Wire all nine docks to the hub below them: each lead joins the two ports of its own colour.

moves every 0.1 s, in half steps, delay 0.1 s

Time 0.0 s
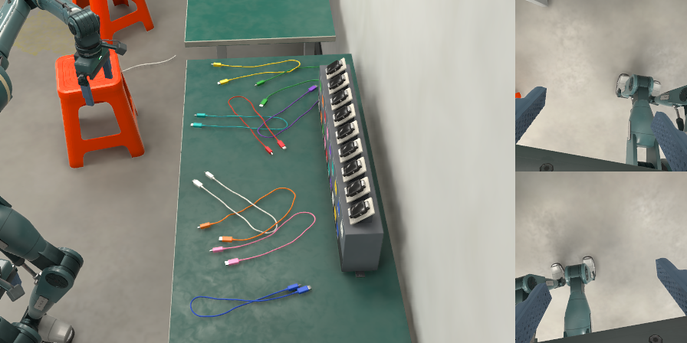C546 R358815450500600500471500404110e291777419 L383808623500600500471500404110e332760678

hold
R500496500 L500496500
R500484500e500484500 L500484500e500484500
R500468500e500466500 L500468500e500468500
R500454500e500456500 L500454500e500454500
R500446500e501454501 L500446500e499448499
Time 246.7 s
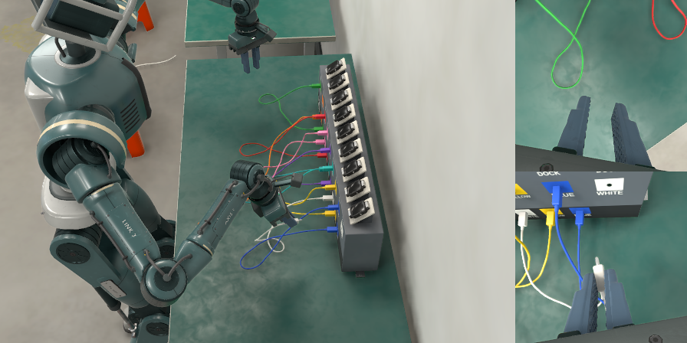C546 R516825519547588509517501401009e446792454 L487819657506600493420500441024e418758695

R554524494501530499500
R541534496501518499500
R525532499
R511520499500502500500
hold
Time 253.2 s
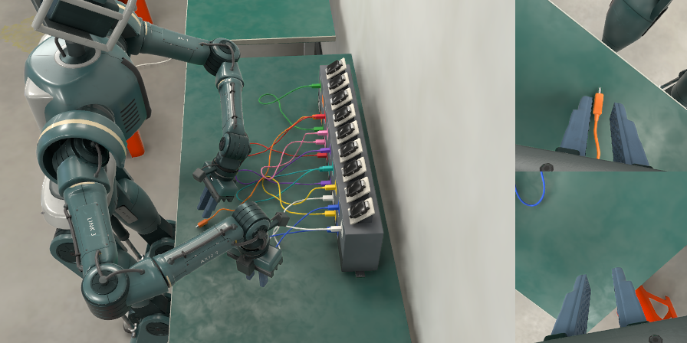C546 R492819473505600507584500445024e424769432 L454849546458588479455500589021e468787631

L501502501
hold
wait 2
L497510500499496501500
L496524499499492501500
L496534499500490500500
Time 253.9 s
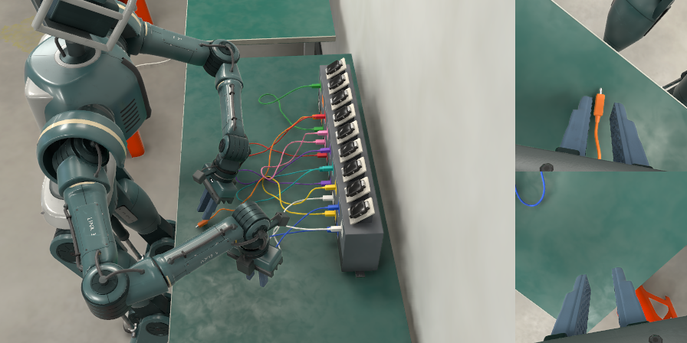C546 R492819473505600508584500445024e423769432 L453851546458588477452500588021e467789632

L497536500500492500500
L497532500500496500500
L500524500
L500512500
hold
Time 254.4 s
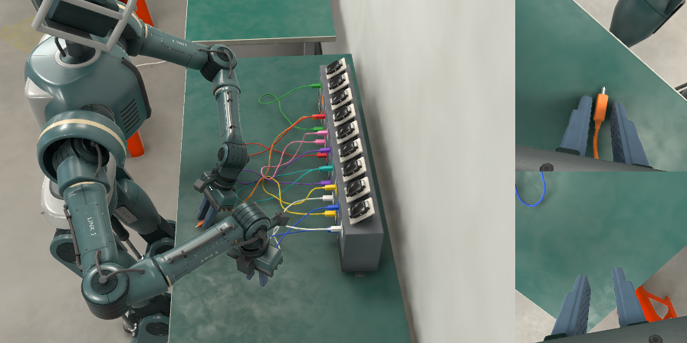C546 R492819473505600508584500445024e423769432 L453858546459588475449500586021e465792632

L500500500
L500500500500500500479
hold
hold
hold
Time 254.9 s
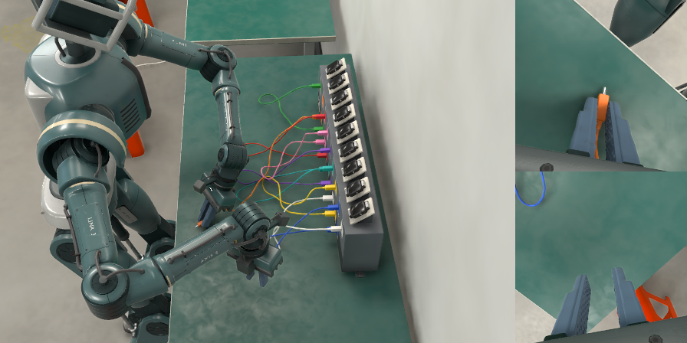C546 R492819473505600508584500445024e423769432 L453858546459588475449500586009e465792632

hold
hold
L500482500
L500468508
L502468545
L502478588e492474584
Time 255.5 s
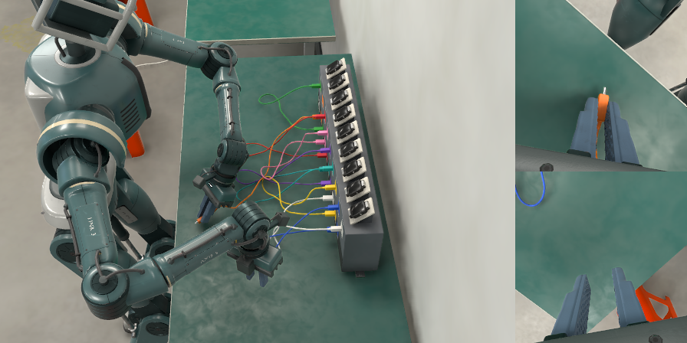C546 R492819473505600508584500445024e423769432 L453853549459588475449501586009e466790636

L502486612e480472603
L501490616e469472607
L502490615
L501490616501498501500
L501490616
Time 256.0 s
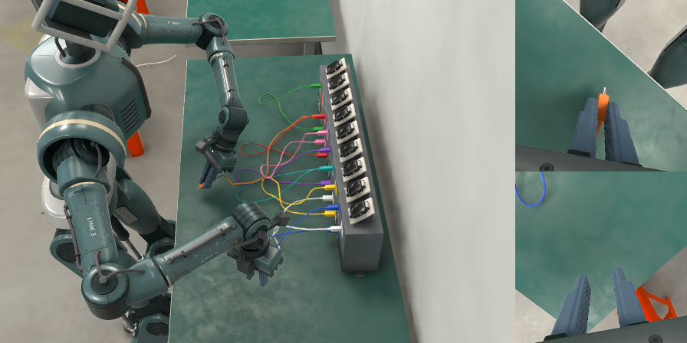C546 R492819473505600508584500445024e423769432 L453850579459588475448501585009e457783663

L502490617
L502490617
L501490616e433462572
L501490616e431458565
L501488613e431460556
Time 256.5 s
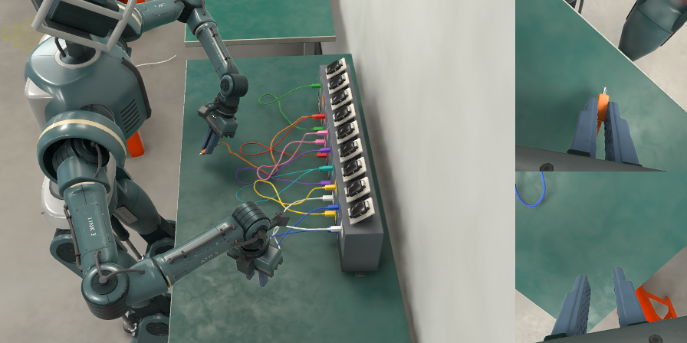C546 R492819473505600508584500445024e423769432 L454848609460588475448501585009e439773683

L500474602
L502460582
L505444548501494499500
L511442518500488500500
L521458503500478500500
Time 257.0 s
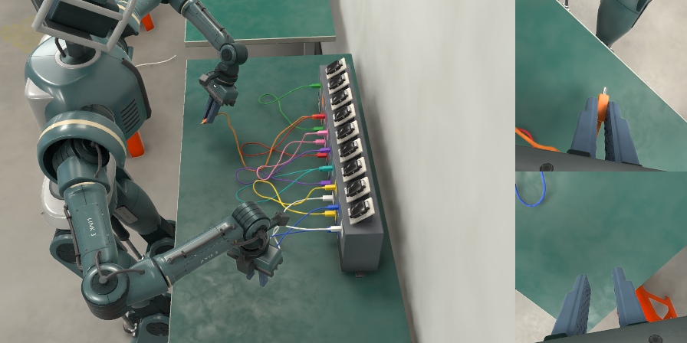C546 R492819473505600508584500445024e424769432 L455837627461588473444501583009e425765692

L530480503500466503500
L536492505500460500500
L536496505500460500500
L537496504500460500500
L537496504500458500500
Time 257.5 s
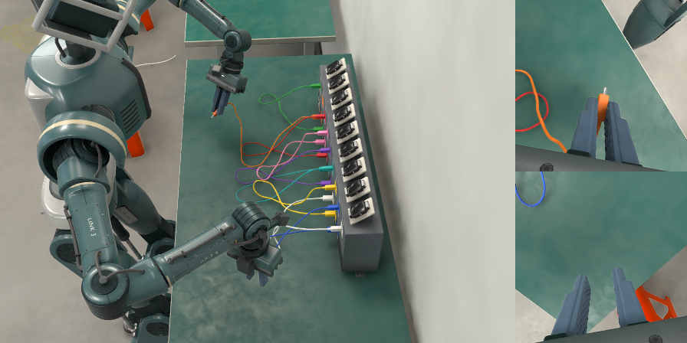C546 R492819473505600508584500445024e424769432 L463833628471588462420500560009e423764693

L536494505500458500500
L534494507499460499500
L536494505499460499500
L536494505500460500500
L536494505500460500500
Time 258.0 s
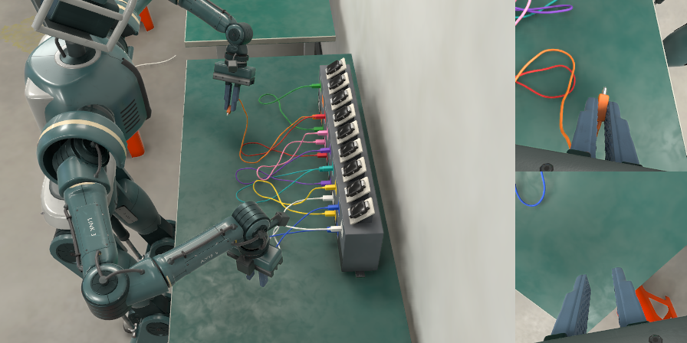C546 R492819473505600508584500445024e424769432 L473832629487588454404500527009e420763694

L536496505501460499500e496490502
L530496505501466499500
L526496504500472500500
L526496504500470500500
L531496504500466500500
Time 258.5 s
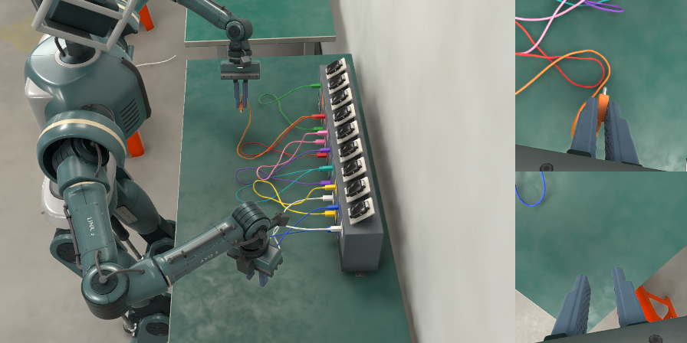C546 R492819473505600508584500445024e423769432 L481831630502588453400500497009e418762695

L536494505499462499500
L537494506499460499500
L536494508500460500500
L534494507500460500500
L536494505500460500500
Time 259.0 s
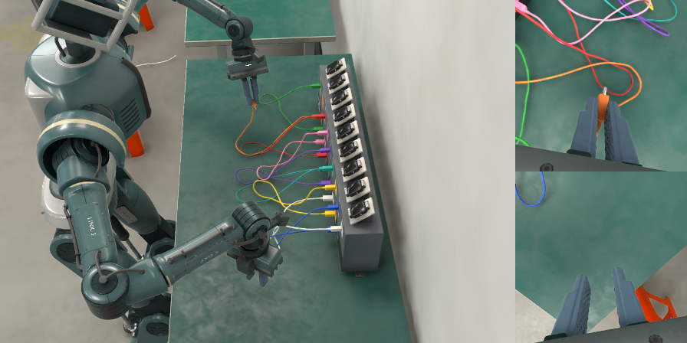C546 R492819473505600508584500445024e423769432 L490829632518588456408500462009e418762695

L536494505501458499500
L537494506501458499500
L536494505500460500500
L536496505500460500500
L536496505500458500500
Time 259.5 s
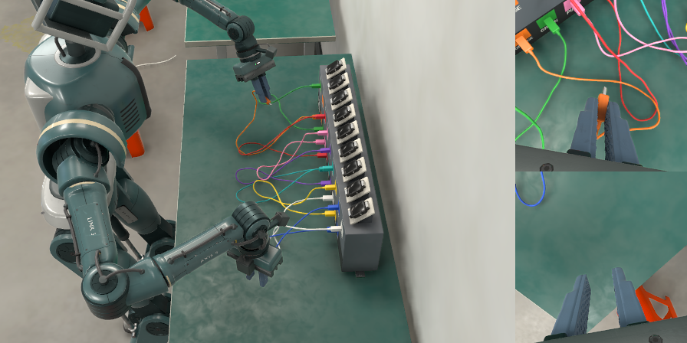C546 R492819473505600508584500445024e423769432 L499828633533588466427500431009e421762694

L536494505499458499500
L536494505499460499500e522496493
L534494507500460500500
L536494505500460500500
L534494504500458500500
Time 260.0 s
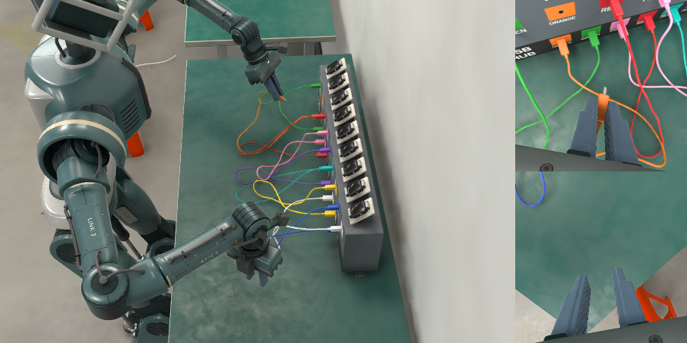C546 R492819473505600508584500445024e424769432 L509827635543588479457500410009e427762692

L534496504500458500500
L534496504500458500500
L534498504499460499500
L537508504499462499500
L540522503500466500500
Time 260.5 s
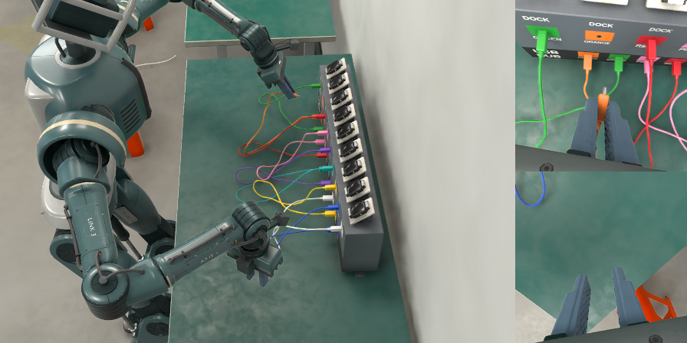C546 R492819473505600507584500445024e424769432 L518826636548587496492499400009e436765687

L533534502500478500500
L523536502
L511522502
hold
L500500500500500500500
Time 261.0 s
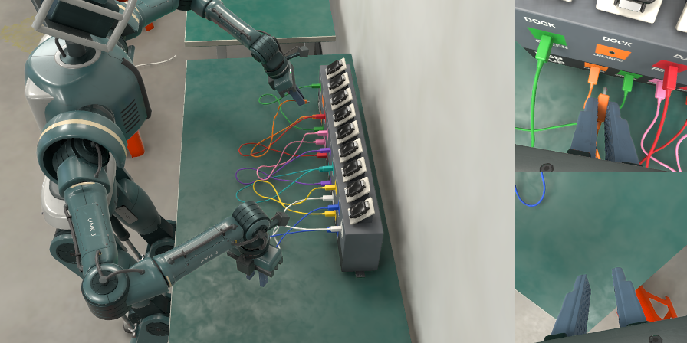C546 R492819473505600508584500445024e424769432 L523833636548587500502499400009e441768684

hold
L500500500
L511500499
L524500500
L535498499
L538498499
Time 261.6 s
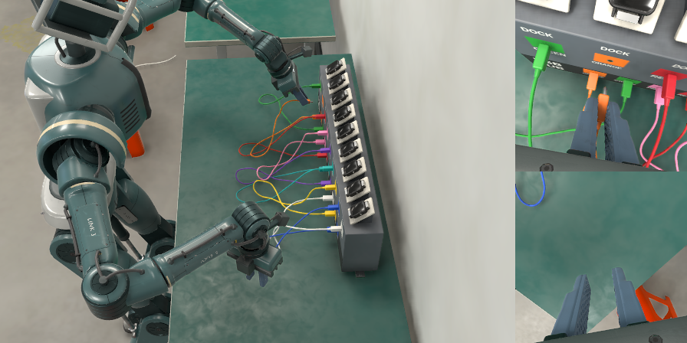C546 R492819473505600508584500445024e424769432 L528833636548588500502499400009e444768682

L531500501
L523500502e516496488
L518500500e509496492
L517500499500500497500e509498492
L518502500
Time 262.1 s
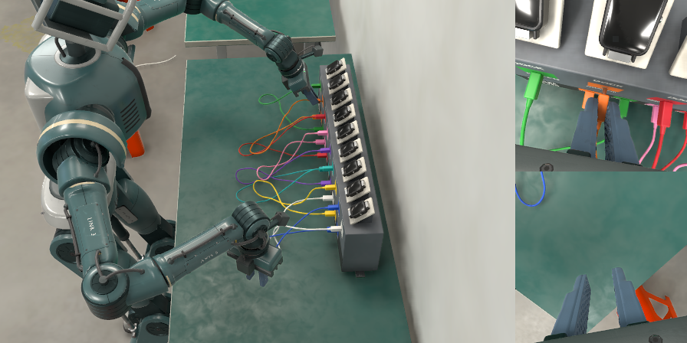C546 R492819473505600508584500445024e424769432 L533833637548588501502499400009e447768679

L527502500500500494500
L533502500
L533504500501500493500
L535504499
L533504500
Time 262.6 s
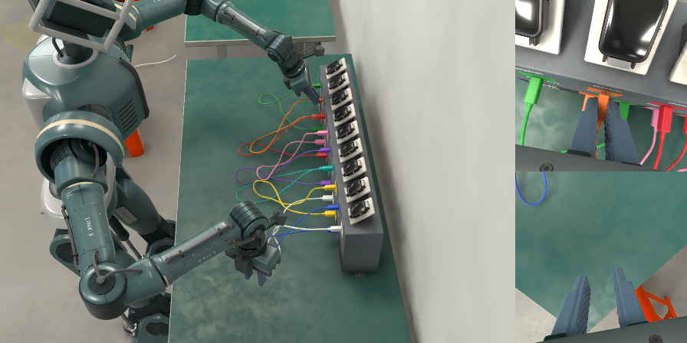C546 R491818473505600508584500445024e423769432 L534833637549587501503500400009e448768678

L520502499498502496500
L508502500499502499500
L507502498
hold
hold
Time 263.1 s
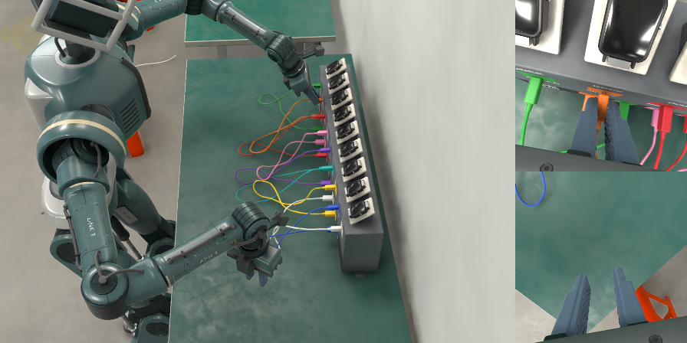C546 R492819473505600508584500445024e424769432 L534833637549587501502500400009e448768678

hold
L507502498500500494500
L507502498499500489500
L506504500499500483500
L506504500499502480500
L514502499499502483500
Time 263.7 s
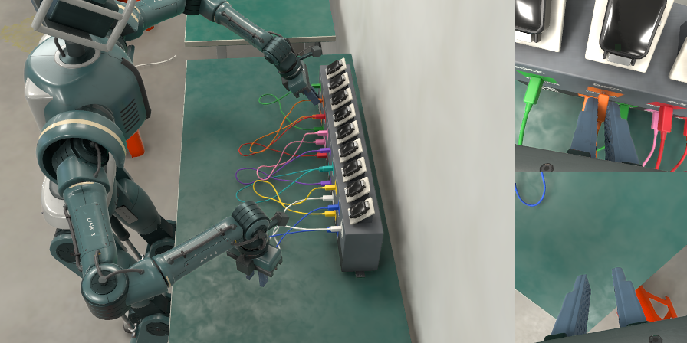C546 R492819473505600508584500445024e423769432 L534833637556583501503500400009e445770680

L523502499499500489500
L530502500500500492500
L533502500500500492500
hold
hold
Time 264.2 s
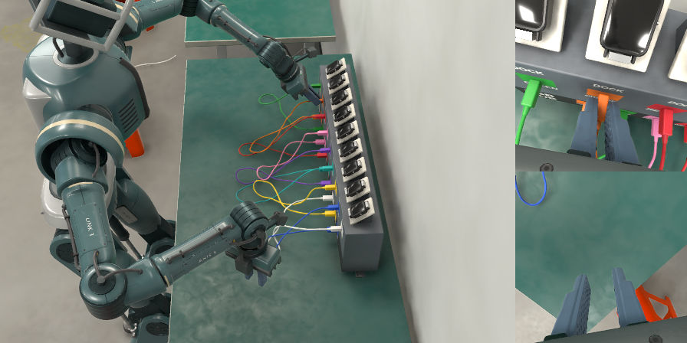C546 R491818473505600508584500445024e423769432 L535833637561579501502499400009e445771680

L516500501500500497500
L503500500499500501500
L500500500
L501500499
hold
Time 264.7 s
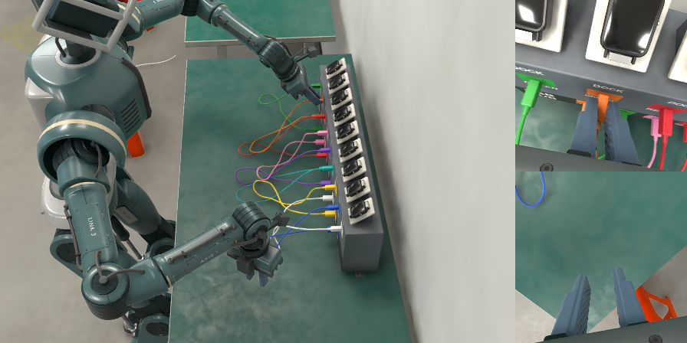C546 R492819473505600508584500445024e424769432 L535833637560580500502499400009e444771681

hold
L501500499500502500511
hold
hold
L500500500
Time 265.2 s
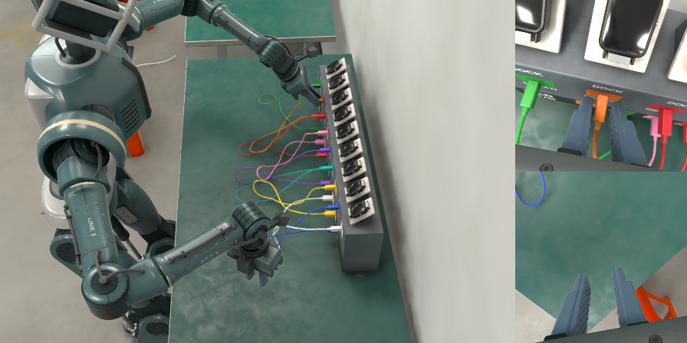C546 R492819473505600508584500445024e423769432 L535833637560580500502499400020e444771681

L499498499
L492488500
L482474500
L463458496e480476520
L448448489500500500540
L444454482500500500540
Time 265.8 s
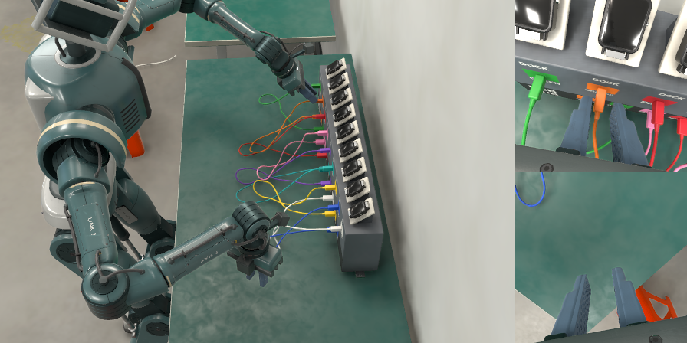C546 R492819473505600508584500445024e424769432 L530827636560580500502499400020e440766684

L448468475501500501540
L450476472500500500537
L452476470
L449476470
L447476469
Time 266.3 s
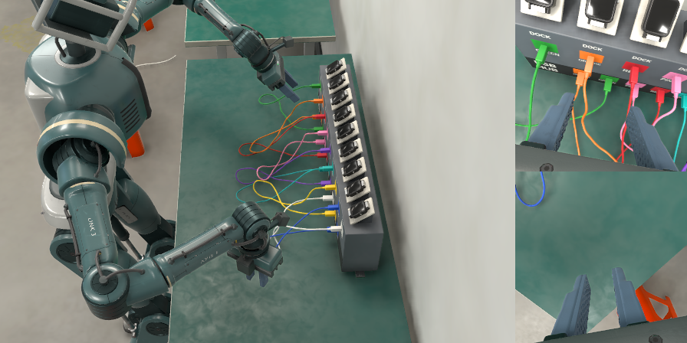C546 R492819473505600508584500445024e423769432 L516818629561580500502499400064e436765687

L442474466
L440472465e499488501
L452476470
L465484479
L482492490
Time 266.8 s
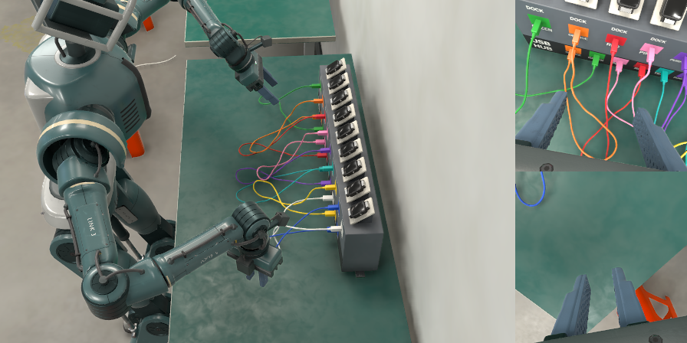C546 R492819473505600508584500445024e424769432 L502812621561580500502499400070e435763688

hold
L500500500
hold
hold
hold
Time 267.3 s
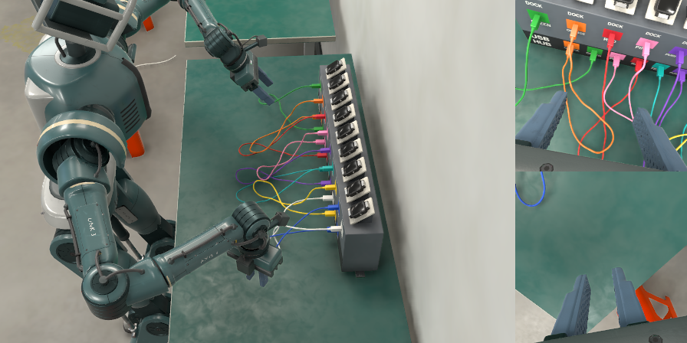C546 R492819473505600508584500445024e424769432 L501811620560580500502499400070e435763688

hold
hold
hold
hold
hold
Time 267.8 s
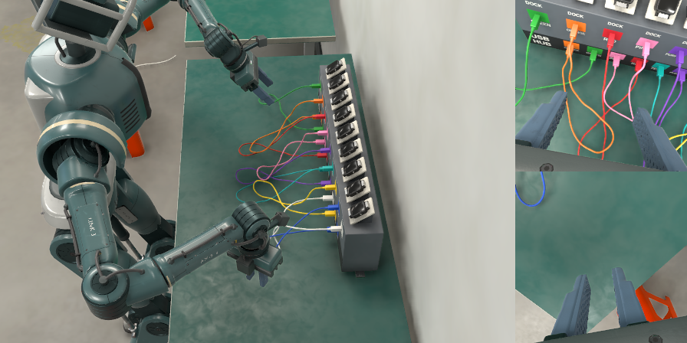C546 R492819473505600508584500445024e424769432 L501811620560580500502499400070e435763688

done
